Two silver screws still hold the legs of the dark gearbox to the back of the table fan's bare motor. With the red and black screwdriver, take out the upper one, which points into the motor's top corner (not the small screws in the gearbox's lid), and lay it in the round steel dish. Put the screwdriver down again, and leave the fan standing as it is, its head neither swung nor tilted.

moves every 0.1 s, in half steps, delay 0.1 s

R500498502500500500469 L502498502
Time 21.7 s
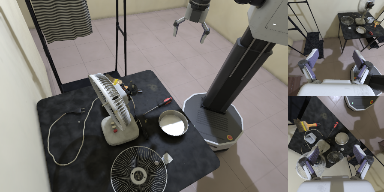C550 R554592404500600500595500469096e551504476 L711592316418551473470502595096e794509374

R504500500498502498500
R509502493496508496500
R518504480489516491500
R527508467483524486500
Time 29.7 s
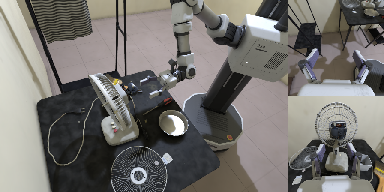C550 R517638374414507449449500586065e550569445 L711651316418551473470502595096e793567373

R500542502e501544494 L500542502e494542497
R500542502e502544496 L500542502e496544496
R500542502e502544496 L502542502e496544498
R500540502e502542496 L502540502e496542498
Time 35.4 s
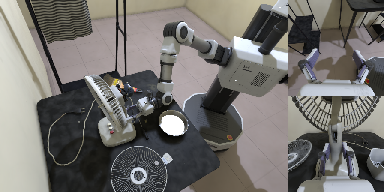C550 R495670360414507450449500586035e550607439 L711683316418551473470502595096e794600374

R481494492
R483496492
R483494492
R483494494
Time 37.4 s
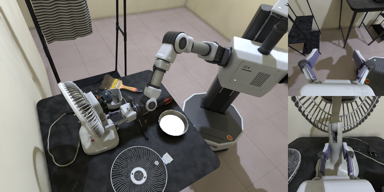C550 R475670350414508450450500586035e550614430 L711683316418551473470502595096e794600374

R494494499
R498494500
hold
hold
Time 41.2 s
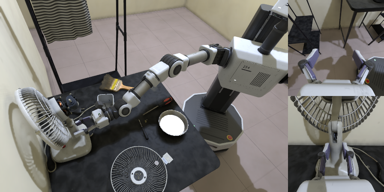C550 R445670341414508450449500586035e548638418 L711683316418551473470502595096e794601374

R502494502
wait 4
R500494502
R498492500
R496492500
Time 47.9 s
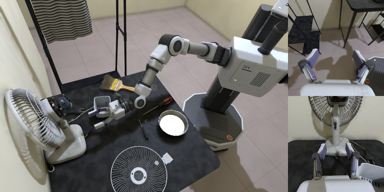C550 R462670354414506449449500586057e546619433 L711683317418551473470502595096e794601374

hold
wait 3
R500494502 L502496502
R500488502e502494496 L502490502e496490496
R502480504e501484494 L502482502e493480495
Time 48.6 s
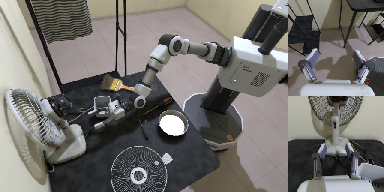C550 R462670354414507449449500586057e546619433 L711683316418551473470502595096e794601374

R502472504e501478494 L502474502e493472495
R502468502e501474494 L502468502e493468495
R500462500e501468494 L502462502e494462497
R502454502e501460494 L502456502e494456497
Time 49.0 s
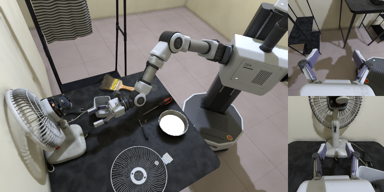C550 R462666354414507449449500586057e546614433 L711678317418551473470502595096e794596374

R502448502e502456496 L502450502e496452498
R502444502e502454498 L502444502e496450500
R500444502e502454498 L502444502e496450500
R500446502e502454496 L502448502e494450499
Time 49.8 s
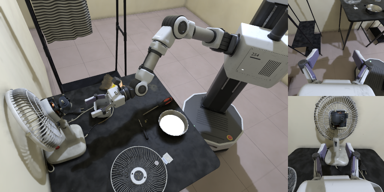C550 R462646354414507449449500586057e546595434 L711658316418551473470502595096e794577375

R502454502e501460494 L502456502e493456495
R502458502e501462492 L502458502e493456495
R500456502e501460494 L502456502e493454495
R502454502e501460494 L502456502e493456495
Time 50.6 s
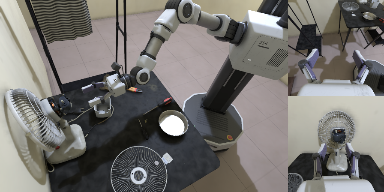C550 R462627354414507449449500586057e546577434 L711640316418551473470502595096e794559375

R502452502e501458494 L502454502e494454497
R502452502e501458494 L502452502e494454497
R502452504e501460494 L502454502e494454497
R502456502e501460494 L502456502e493456495
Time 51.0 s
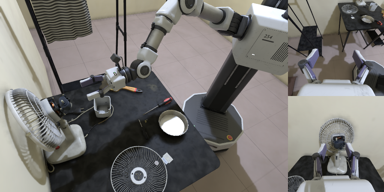C550 R462619354414507449449500586057e546568434 L711631316418551473470502595096e794550375

R500456502e501460492 L502458502e493456495
R502452502e501458492 L502454502e494454497
R502452502e501458494 L502454502e494454497
R502454502e501460494 L502454502e493456495
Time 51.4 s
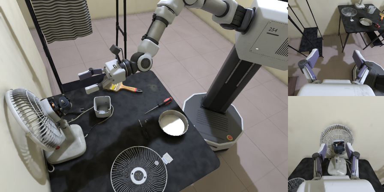C550 R462610354414507449449500586057e546559434 L711623316418551473470502595096e794541375

R502456504e501462494 L502454504e494456497
R502456502e501462494 L502456502e493456495
R502456502e501462492 L502458502e493458495
R502456502e501462492 L502458502e493458495
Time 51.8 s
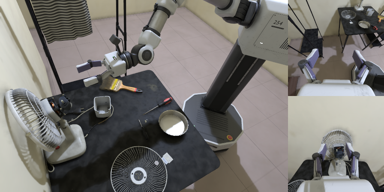C550 R462601354414507449449500586057e546551434 L711613316418551473470502595096e794532375

R502456502e501462492 L502458502e493458495
R500456504e501462492 L502458502e493458495
R502458504e501462492 L502458504e493458495
R502456502e501460492 L502456502e493456495
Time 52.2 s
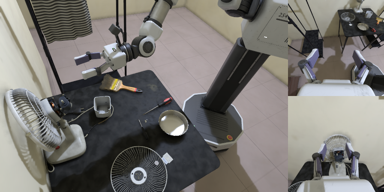C550 R462593354414507449449500586057e546542434 L711605316418551473470502595096e794524375

R502454502e501460492 L504454502e493456495
R502450502e501458494 L504454502e493454495
R502452504e501458494 L502454502e493454495
R502454504e501460492 L502454504e491454495
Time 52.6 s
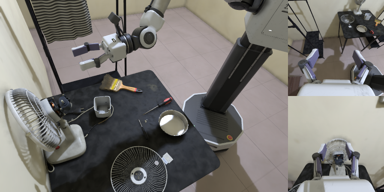C550 R462584354414507449449500586057e546533434 L711596316418551473470502595096e794515375

R502456502e501460492 L502456504e493454495
R502458502e501462490 L502458502e493456493
R502462502e501464490 L502464502e491458489
R502468502e501472490 L502470502e491466489
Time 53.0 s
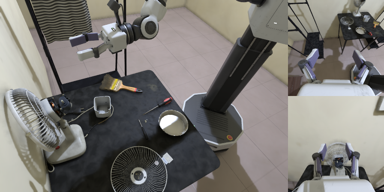C550 R462575354414507449449500586057e546525434 L711588317418551473470502595096e794506374

R502476502e501482490 L502480502e491476493
R502484502e501490492 L502486502e493486495
hold
hold
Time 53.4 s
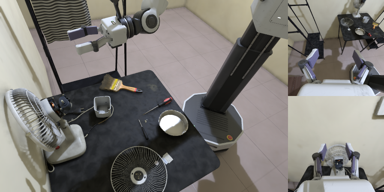C550 R462571354414507449449500586057e546520433 L711584316418551473470502595096e794501374

hold
R513504509515498507500
R526514516531496513500
R543528526552494523500
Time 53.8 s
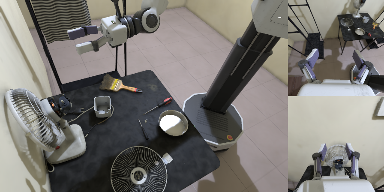C550 R463571354414507449449496586057e545519434 L711583316418551473470502595096e794501374

R555538531571490529500
R566550538590486538500
R572558541601482543500
R576562541605478546500
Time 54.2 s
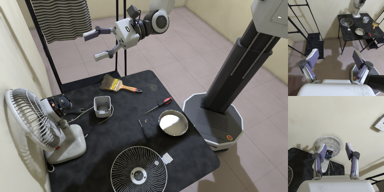C550 R473579359415515449449449569057e544517440 L711583316418551473470502595096e794501374

R576564541605474546500
R572564539605472548500
R570564539603468548500
R570566539603466548500
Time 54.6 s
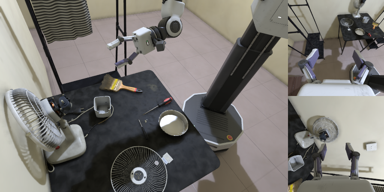C550 R488592367417525449468405506057e542517444 L711583316418551473470502595096e794501374

R568566538599464549500
R566566538599462551500
R564566536597460551500
R562566536596460553500
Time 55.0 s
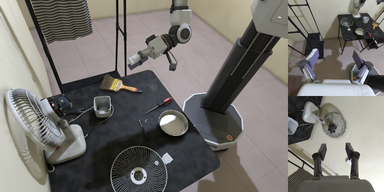C550 R502605375420533450508422438057e541521444 L711583316418551473470502595096e794501374

R562568534596458553500
R560568534594458555500
R557568533594456557500
R555566531590456558500
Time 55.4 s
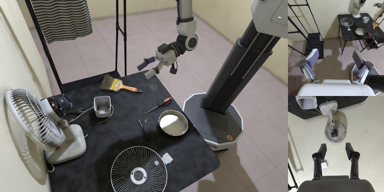C550 R514619381422537450549486414057e542527435 L711583316418551473470502595096e794501374

R553566531590458560500
R551568531588458560500
R549570529588458562500
R549570527587458564500
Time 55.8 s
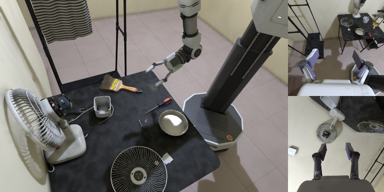C550 R525633387422536449562558447057e547538420 L711583316418551473470502595096e794501374

R547570528587460566500
R545570526585462568500
R543570526585464570500
R541570524585466570500
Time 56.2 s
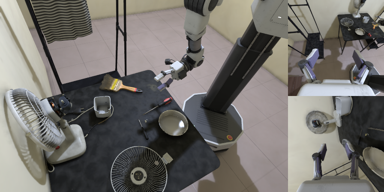C550 R534648392421531447531595510057e557557405 L711583316418551473470502595096e794501374

R541570524585468572500
R538572522584472574500
R536572523584474576500
R534572523584478576500
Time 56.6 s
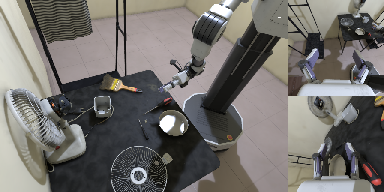C550 R542663397419522445476572565057e570580398 L711583316418551473470502595096e794501374

R532572523582480575500
R528568519560486559500
R524558516536492539500
R517544512514498521500
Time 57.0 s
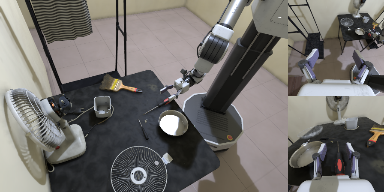C550 R549677401419511443444511582057e582601400 L711583316418551473470502595096e794501374

R513530509503500510500
R507516505
hold
hold
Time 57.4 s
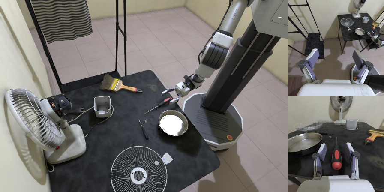C550 R552684402418506443443500582057e588610403 L711583316418551473470502595096e794501374

hold
hold
R498500502500500500489
R498504502
R498508502
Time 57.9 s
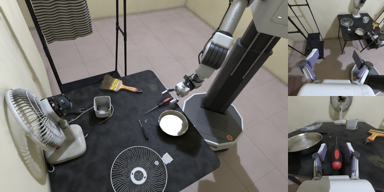C550 R552684402418506443443500582057e588609403 L711583316418551473470502595096e794501374

R498510500
R498512500
R498512502
R500512502500500498500
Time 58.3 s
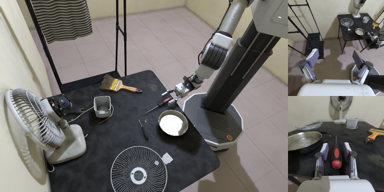C550 R551687402418506443443500582046e588611404 L711583316418551473470502595096e794501374

R498510502
R498510500
R498512502
R498512500
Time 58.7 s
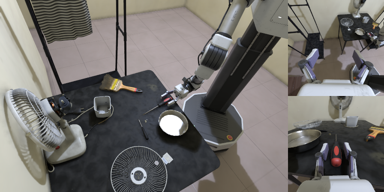C550 R551689402418507443443500582046e589613405 L711583316418551473470502595096e794501374

R498512502
R498510502
R500508502
R500506502
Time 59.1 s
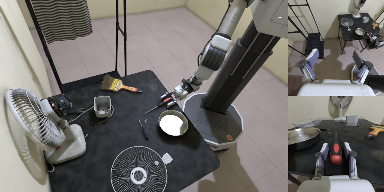C550 R551692402418507443443500582046e589615407 L711583316418551473470502595096e794501374

R500508502
R500508502
R500500502
hold
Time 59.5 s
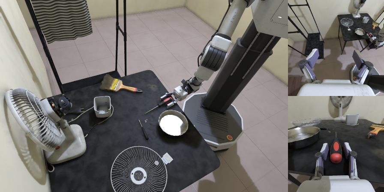C550 R551693402418506443443500582046e590616407 L711583316418551473470502595096e794501374

hold
hold
hold
hold
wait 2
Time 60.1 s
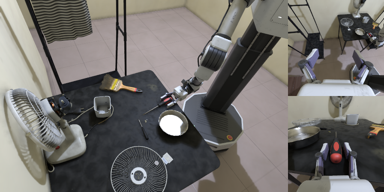C550 R551693402418507443443500582046e590615407 L711583316418551473470502595096e794501374

R498498502500500500490
R498498502500500500490
R498498502500500500460
hold
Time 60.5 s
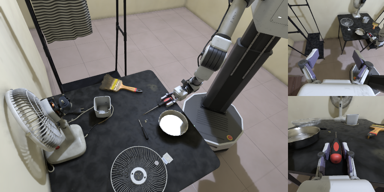C550 R551693402418507443443500582033e590615407 L711583316418551473470502595096e794501374

hold
hold
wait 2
R500492502
R500482502
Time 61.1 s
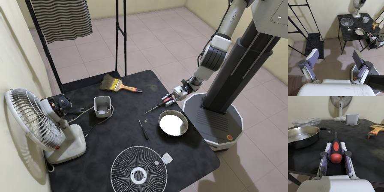C550 R551692402418507443443500582025e590615407 L711583316418551473470502595096e794501374

R500466500
R498454500
R490440497
R479430494496500498500
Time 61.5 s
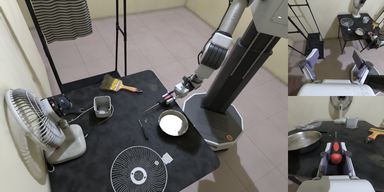C550 R551685402418507443443500582025e588610404 L711583316418551473470502595096e794501374

R471430493481500486500
R465434493461502472500
R459434492437506454500
R455428490418508442500
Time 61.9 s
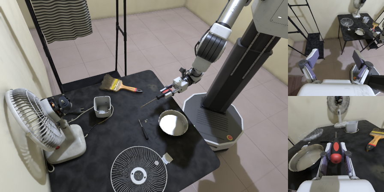C550 R545672400419509442445522581025e579598400 L711583316418551473470502595096e794501374

R451426489407510433500
R451430489407510431500
R451432489407510431500
R453434490407512433500
